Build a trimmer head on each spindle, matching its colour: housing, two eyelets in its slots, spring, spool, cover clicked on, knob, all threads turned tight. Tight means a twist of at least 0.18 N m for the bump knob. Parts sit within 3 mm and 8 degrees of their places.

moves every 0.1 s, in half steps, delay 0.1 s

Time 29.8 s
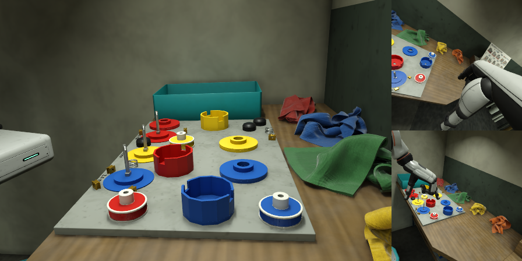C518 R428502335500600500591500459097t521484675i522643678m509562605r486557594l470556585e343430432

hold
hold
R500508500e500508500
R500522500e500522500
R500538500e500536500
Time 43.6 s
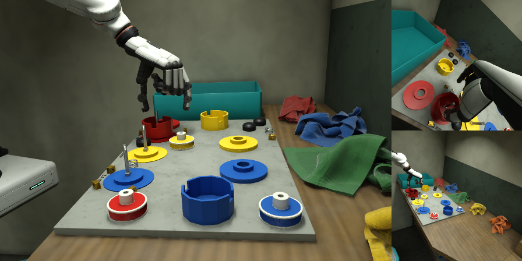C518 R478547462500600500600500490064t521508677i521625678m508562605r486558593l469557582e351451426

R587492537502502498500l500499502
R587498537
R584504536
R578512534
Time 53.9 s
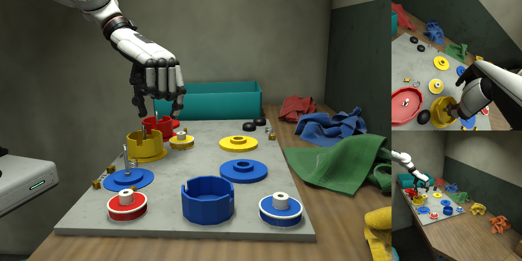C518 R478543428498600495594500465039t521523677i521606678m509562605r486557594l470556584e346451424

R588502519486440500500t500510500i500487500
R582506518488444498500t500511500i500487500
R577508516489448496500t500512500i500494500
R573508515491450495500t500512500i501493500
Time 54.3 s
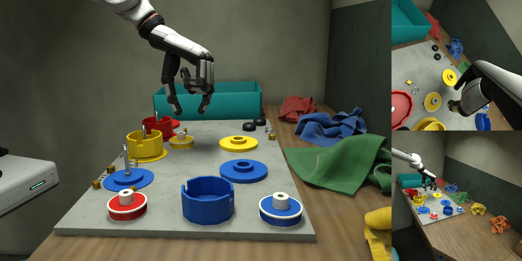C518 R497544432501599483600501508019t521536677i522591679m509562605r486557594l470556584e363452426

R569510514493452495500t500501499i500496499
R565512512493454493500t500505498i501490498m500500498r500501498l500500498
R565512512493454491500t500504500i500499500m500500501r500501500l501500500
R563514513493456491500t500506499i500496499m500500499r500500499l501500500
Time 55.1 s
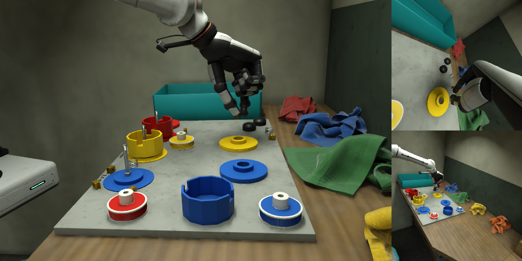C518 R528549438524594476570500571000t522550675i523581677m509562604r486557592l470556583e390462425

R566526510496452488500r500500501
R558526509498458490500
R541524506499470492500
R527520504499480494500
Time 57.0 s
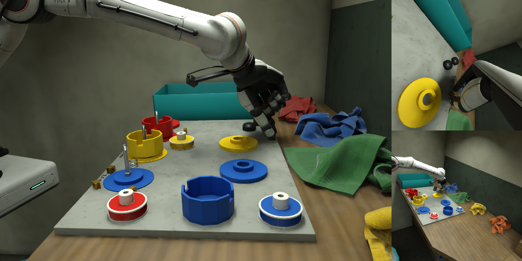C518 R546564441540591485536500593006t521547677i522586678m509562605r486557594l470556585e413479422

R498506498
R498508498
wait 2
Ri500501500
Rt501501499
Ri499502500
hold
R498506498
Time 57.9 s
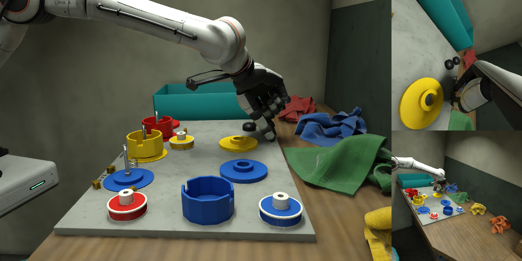C518 R546566441540590485536499593006t521546676i522585678m509562605r486557594l470556585e413480422

R498502498t501503500i500499500r500500499l500500499
R498498498t501506499i501495499m500500496r500500496l501500496
Rm500499495
R498498498498498500500t501505499i501495499r500500496l501501496
R496496499m500500495r500500496l501501496
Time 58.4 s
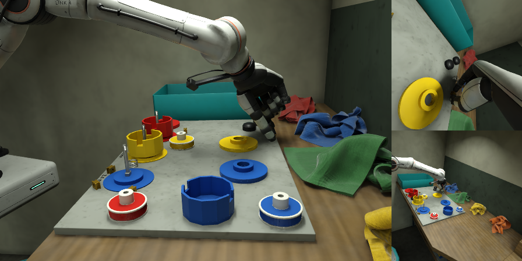C518 R546566441540590485536499593000t522551675i523582677m509562602r486557590l470556581e413480422

R496496501500500500500m500500495r500500496
Rt500501500i500499500r500501496l500501497
Rt499500500i500501500m500501497
Rt500501500m500501499r500502499
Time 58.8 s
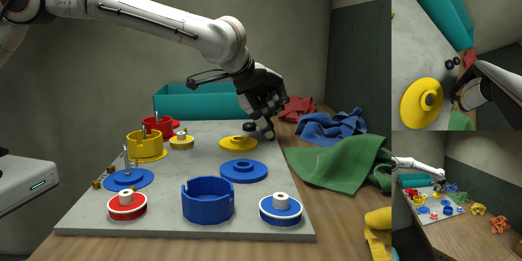C518 R546566441540591485535500594000t522552676i523581677m509562597r486558586l470557577e413480422

R498498498i499500500
Rl501500501
Ri500499500m500499501
R498496498
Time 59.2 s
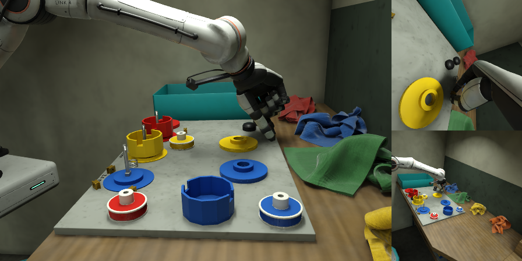C518 R546566441540590485535500594000t522552676i523582677m510563596r486559585l470558577e413480422

R498484498r499500500
R492472499
R472460502500498498500
R450458504501496496500l500499500
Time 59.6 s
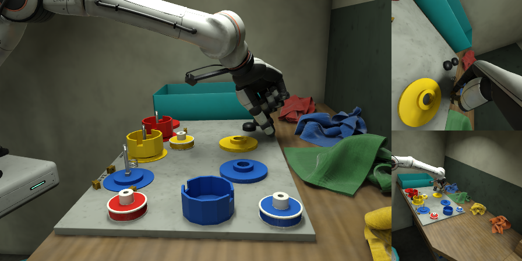C518 R545562441540590485535500594000t522552676i523582677m510562597r486559585l470558578e412478422

R428460505501494492500
R410466506501494492500
R404472507501494492500i500498500
R402478507501492492500t500502500m500500499
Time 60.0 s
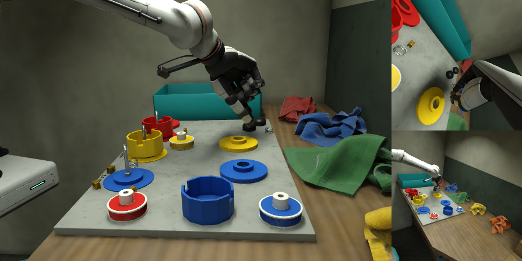C518 R529554443547588487531497595000t522552676i523582677m510562597r486559585l469557578e397466422

R400482507501492494500i500497499r500500499l501501499
R398484506501492494500t500504499i500496499m500501498r500501498l501501498
R398486506501492494500t500505499m500501497r500501497
R400488505501490494500l500501498
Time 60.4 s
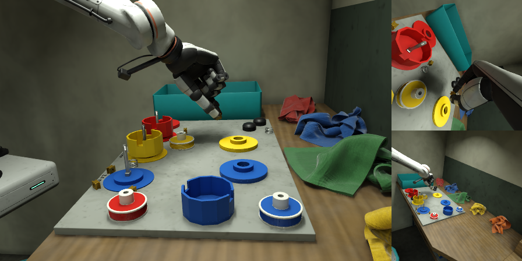C518 R507550445554584491525495597000t521552676i523580677m510563595r486559584l469558576e377456423

R402490507503490493500i501496499m500500498r500501498
R402494507503492493500i501495499m500500498
R398496508501492494500l501500499
R404498507501492494500t501505499
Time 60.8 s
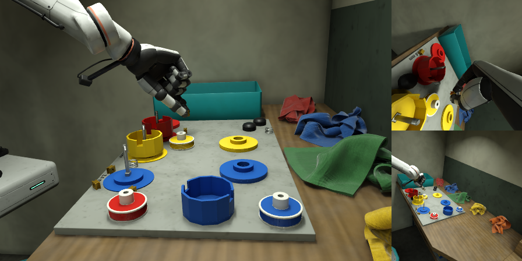C518 R486548447560579495519492598000t521553676i523580678m510563592r486560582l469559575e356451424

R414502505503492495500
R428506503501494496500
R446510502502496498500
R466510501
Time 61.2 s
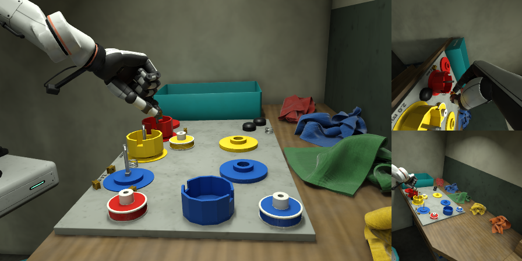C518 R468549448565576499513490599000t522553676i523580678m510563592r486560582l469559574e337451425

R484508500500498502500
R496504501
R500504498t500503499i500497499m499500502r500500501l501499501
R500500498m499499503r500499502l501499502
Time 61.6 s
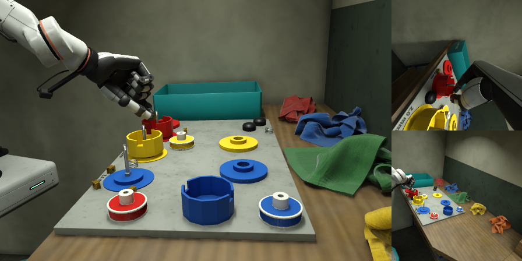C518 R465550449565576500512490599000t522553676i523580678m510563592r486560582l469558574e334452426

Rt501503499m500499503r500499503l501499503
Rm500500503
hold
hold
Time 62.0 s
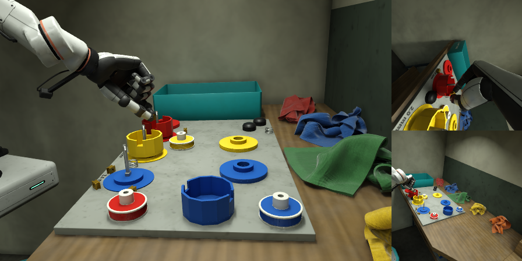C518 R465550448565576500512490599000t522553676i523580678m509562596r486559585l470557577e334452426

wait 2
R500502500498500500500
R500506502
R500506502498498500500
R500506498
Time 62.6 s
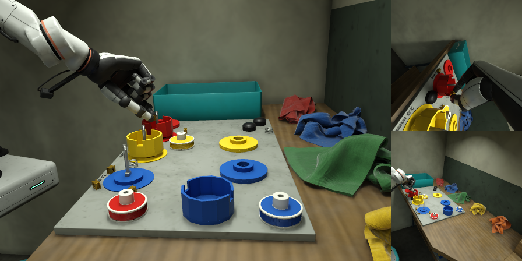C518 R465551449565576499512491599000t522552676i523580678m509563596r486559585l470557577e335452426

R500506498500500500500
R498508498
R498506498
R500504498
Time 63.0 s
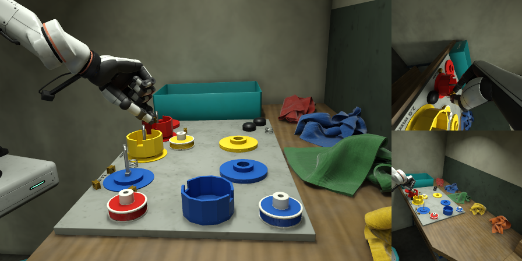C518 R465553449565576499512491599000t522552676i523580678m509563596r486559585l470557577e336451425

hold
R498500500
R496500499500500502500
R496498499501500506500
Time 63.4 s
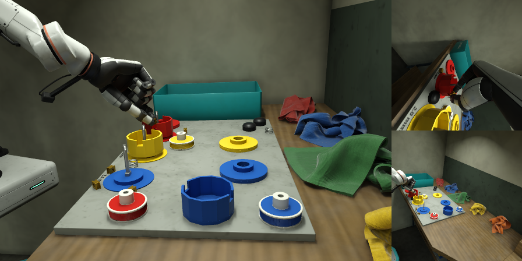C518 R465554449565576499512491599000t522552676i523580678m509563596r486559585l470557577e336451425

R502498500502500514500
R506498499501500522500
R510498498502500526500
R510498496502500528500
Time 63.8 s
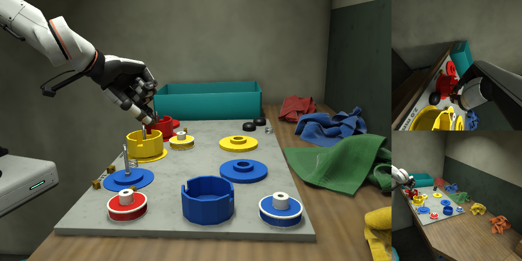C518 R465554449557582500512491599000t522552676i523580678m509563596r486559585l470557577e340451425

R508498497503500520500
R506500497502500512500
hold
hold
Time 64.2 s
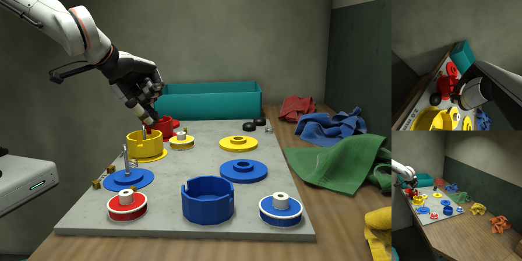C518 R467554449543590501514492599000t522553676i523580678m509563596r486559585l470557577e348451424

hold
R500500500
R500504500
R498506498
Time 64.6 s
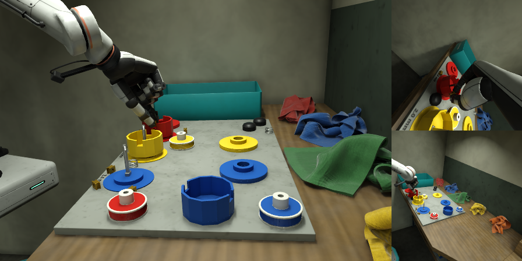C518 R467555449543590501514492599000t522553676i523580678m509563596r486559585l470557577e348451424

R498506498
R498506498
R500506498
hold
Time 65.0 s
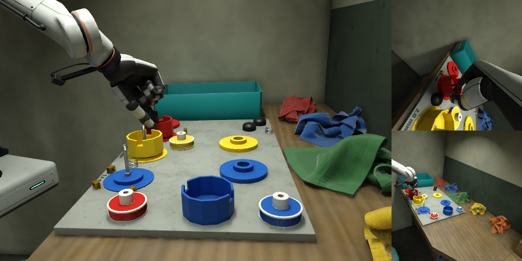C518 R467556449543590502514492599000t522553676i523580678m509563596r486559585l470557577e349451424

hold
hold
Rt500504499i501496499
Ri501495499m500500499
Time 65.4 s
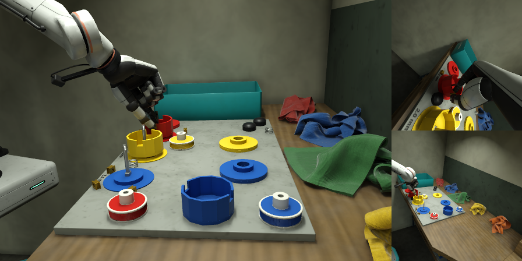C518 R467556448543590501514492599000t522553676i523580678m509563596r486559585l470557577e349451424

Rt500505499m500500498r500500499l500500499
Ri501494498m500500497r500500498l500501498
Rt500506498m500500497r499501497
Rt500504499i500496499r500501498
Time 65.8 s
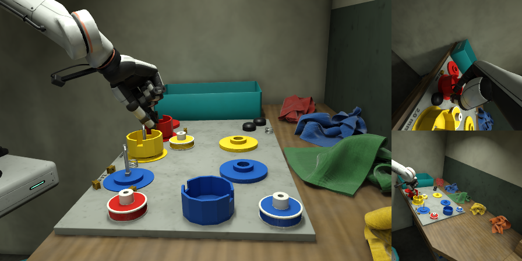C518 R467556448543590501514492599000t521553676i523580678m509563594r486559584l469558576e349451424

Rt500502500i500499500m500500501r500500501l500500501
Rt500499500i500501500m500500502l500499501
Ri500501500
R498498500t501498500i500502500
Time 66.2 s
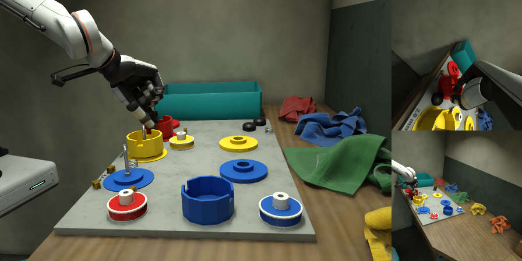C518 R467556448543590501514492599000t521552677i523581678m509563594r486559584l469558576e349451424

Rt501497500i500503500
Rt500496500i499504500
Rm500500502r500499502l501500502
Rm500500503r500499503
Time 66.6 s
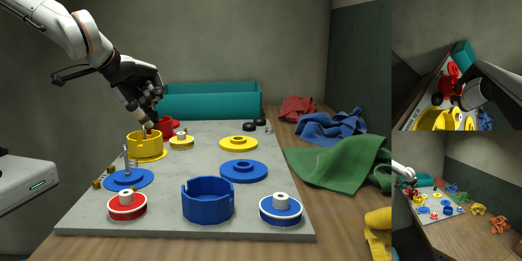C518 R467556449543590501514492599004t521549677i523584678m509563595r486559584l469557576e349451424

R500496498m500500503l500500502
R500484498m500500503r500500503l500500502
R498470500m500500503r500500503l500500502
R493452507500506500500m499500503l500500502
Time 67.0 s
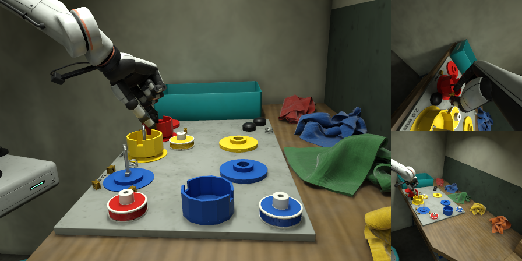C518 R467554449543590501514492599005t521548676i522586678m509563599r486558588l469557579e348451424

R488444514498516498500m499500503r500500503l500500502
R482452527495526497500m500500503r500500503l500500502
R475474534493534495500m500500503l501500502
R475490534493536495500r500499502l501500502
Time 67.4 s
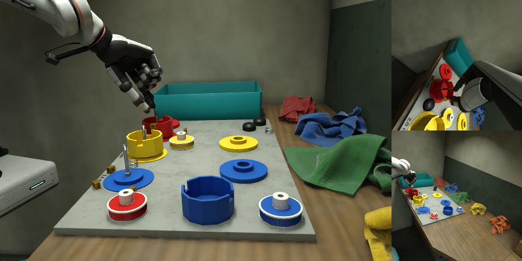C518 R463544453544589490532495595005t521548676i522586678m509563603r486558592l469557582e332452424

R480498529495530495500m500499502
R484502525497524496500m500499502r500499501l500499501
R485504521497520496500
R488504516497518496500l501499501
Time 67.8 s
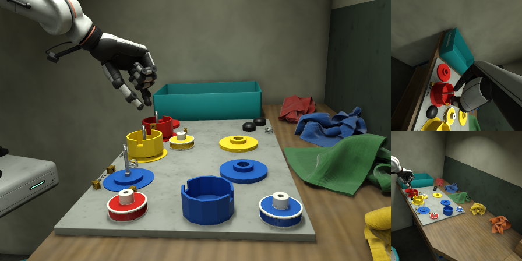C518 R460544458543588480548496588005t521548676i522586678m509562605r486557593l469556584e325453420

R490506516498516498500
R490506516498514498500
R492506513500512498500
R492506511500512498500
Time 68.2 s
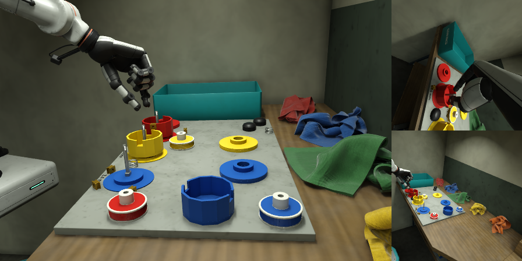C518 R458545461542587473558497581005t521548676i522586678m509562606r486557593l470556584e324454416

R492508511498512500500
R492510511498512500500
R492510511498514498500
R490516512498514498500
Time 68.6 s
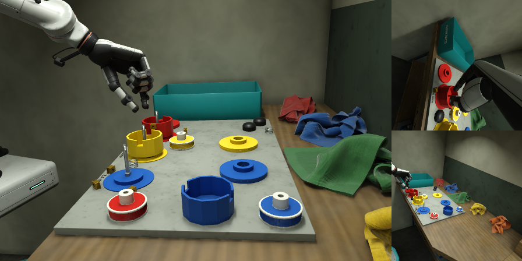C518 R456548464539586468566498575005t521548676i522586678m509562606r486557593l470556584e326454414

R492518513498514498500
R494524513498516498500
R494528513498516498500
R495526509498510498500
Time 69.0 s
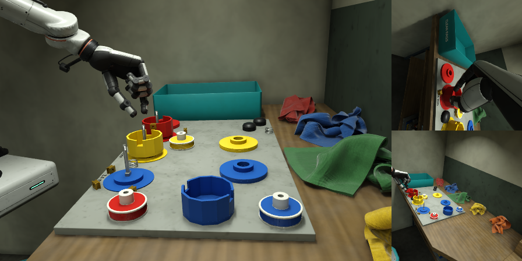C518 R454552467536585463573499568005t521548676i522586678m509562606r486557593l470556584e330453414

R497522505
R498516500500502500500
R500510498
hold
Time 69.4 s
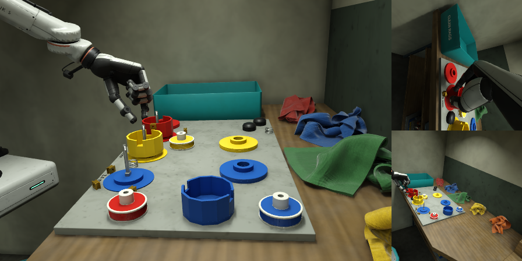C518 R454557468535585460576499565005t521548676i522586678m509562606r486557593l470556584e335452415

hold
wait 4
R500504498
R500510500500502500500
R500518498500504500500
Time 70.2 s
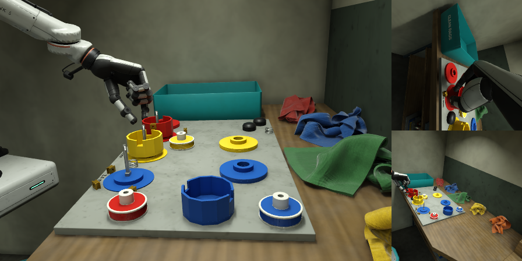C518 R454558468535585461576499565005t521548676i522586678m509562606r486557593l470556584e335452416

R500522498500504500500
R498526498
R498524500
R498520500
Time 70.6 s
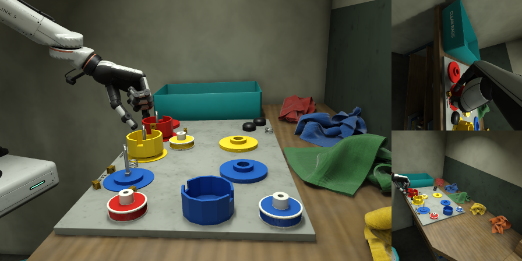C518 R454563468534585460578499563005t521548676i522586678m509562606r486557593l470556584e339451418

R500514498t500502500i500496500
R500506498t500505500i500494500
Ri501494500
Rt500504500i501493500
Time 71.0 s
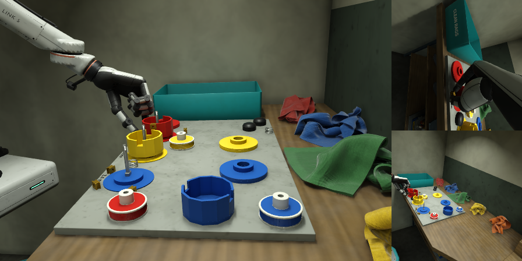C518 R454566468534585459577500563001t521549676i522583679m509562606r486557593l470556584e340451419

R500500498t500501500i500497499
Rt501504499i501494498m500500498r500500498l500500499
Rt501506498i501494497m500499495r500500496l500500496
Rt501508498i501493498l501500496
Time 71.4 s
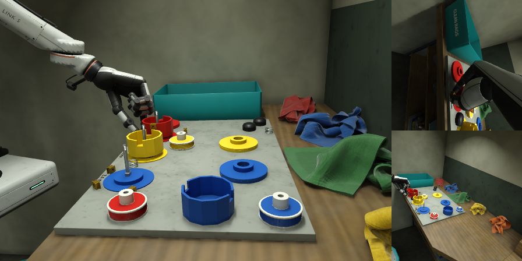C518 R454566468534585460577499563000t521551677i523579678m509562605r486557593l470556584e340451419

Rm500500495r500500496l501501496
Rm500500495r500500496l501501496
Rr499500496
R500496498m500500496r499501496l500501497
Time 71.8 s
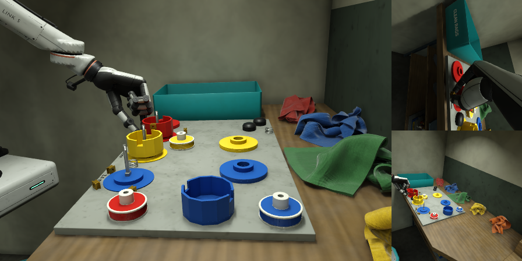C518 R454566468534585460577499563000t521552677i523579678m509561599r486557588l470557579e340451419

R500486498t502507498m500500496r500501497l500501497
R500472498
R500456498500498500500m500501497r500502498l500501498
R502444498502494502500
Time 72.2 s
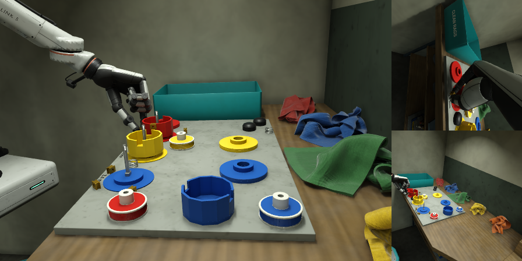C518 R454563468534585460577499563000t521552677i523578678m509562594r486558584l470558575e339451418

R506446497503488504500
R510458496505484505500m500501499r499501499
R510472498505482505500
R512478498505482503500
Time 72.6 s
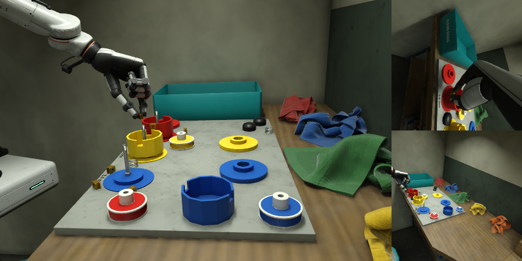C518 R455553468535587464572500570000t521552677i523578678m509563592r486559582l469559574e332452415

R510484498505484503500
R510488496505486503500
R510492496503486504500
R510492496503484504500
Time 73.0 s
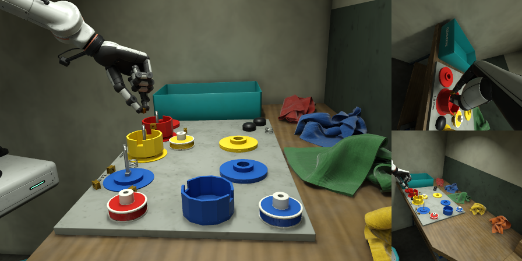C518 R458549468537588471563499578000t521552677i523578678m509564592r485560582l469559574e330453416

R510492498503484506500
R512492498505482505500
R514496498505480505500
R516494498505478505500
